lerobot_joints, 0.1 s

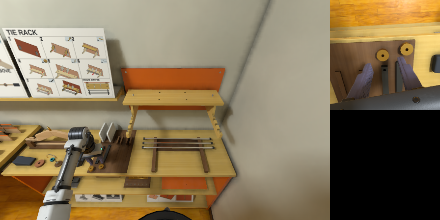R joints -90 58 75 93 -58 -104 -5, 625 371 71, 0 0 -100, -17 98 0, 45. Torso joints 684. Base. Head 0 39. Camera 256 0 731, 78 0 -63, 0 -100 0
{"j1.pos": -89.9, "j2.pos": 57.7, "j3.pos": 75.0, "j4.pos": 93.1, "j5.pos": -57.5, "j6.pos": -104.2, "j7.pos": -4.6, "grip.pos": 41, "t1.pos": 684.4, "forward.pos": 0.0, "left.pos": 0.0, "turn_left.pos": 0.0, "pan.pos": 0.0, "tilt.pos": 39.1}

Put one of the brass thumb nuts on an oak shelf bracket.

{"j1.pos": -89.8, "j2.pos": 57.2, "j3.pos": 75.1, "j4.pos": 92.9, "j5.pos": -57.0, "j6.pos": -104.0, "j7.pos": -5.5, "grip.pos": 41, "t1.pos": 684.3, "forward.pos": 0.3, "left.pos": -0.2, "turn_left.pos": 0.0, "pan.pos": 0.0, "tilt.pos": 39.1}
